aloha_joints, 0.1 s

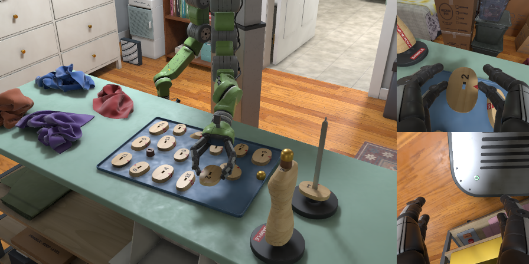R joints -9 -49 34 71 162 66 81, 179 -182 436, 0 0 -100, 0 100 0, 126, tips 18 -74 147, 18 74 147, -18 74 147, -18 -74 147. L joints 58 5 56 44 31 -54 86, 490 763 869, 61 61 -50, 70 -71 0, 69, tips 18 43 147, 18 -42 147, -18 -35 147, -18 36 147. Torso joints 583. Base. Camera 1034 1639 1627, -43 -74 -52, -86 51 -1
[1.017, 0.089, 0.982, 0.759, 0.533, -0.951, 1.506, 0.54, 0.018, 0.043, 0.147, 0.018, -0.042, 0.147, -0.018, -0.035, 0.147, -0.018, 0.036, 0.147, -0.152, -0.849, 0.590, 1.245, 2.826, 1.157, 1.407, 1.00, 0.018, -0.074, 0.147, 0.018, 0.074, 0.147, -0.018, 0.074, 0.147, -0.018, -0.074, 0.147, 0.583, 0.000, 0.000, 0.000]

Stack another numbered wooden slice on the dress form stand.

[1.030, 0.053, 1.056, 0.801, 0.744, -1.106, 1.388, 0.55, 0.018, 0.042, 0.147, 0.018, -0.042, 0.147, -0.018, -0.024, 0.145, -0.018, 0.025, 0.145, -0.154, -0.849, 0.590, 1.245, 2.826, 1.157, 1.409, 1.00, 0.018, -0.074, 0.147, 0.018, 0.074, 0.147, -0.018, 0.074, 0.147, -0.018, -0.074, 0.147, 0.583, 0.000, 0.000, 0.000]
